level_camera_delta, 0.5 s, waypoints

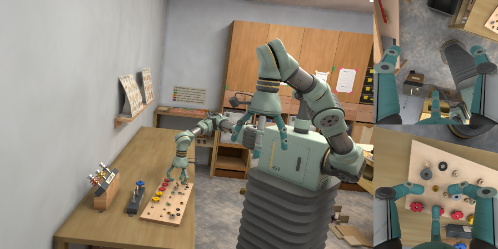R 21 664 1514, 0 100 0, -37 0 -93, 51, tips 0 -33 135, 29 17 134, -29 17 134. L 220 208 769, 0 100 0, -70 0 72, 142, tips 0 82 147, 71 -41 147, -71 -41 147. Base. Camera 711, 2 22 98, 99 -10 0

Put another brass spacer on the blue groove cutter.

R500516500500500500476t500513498i487493498m510494498 L501499500500500500500 B500500500
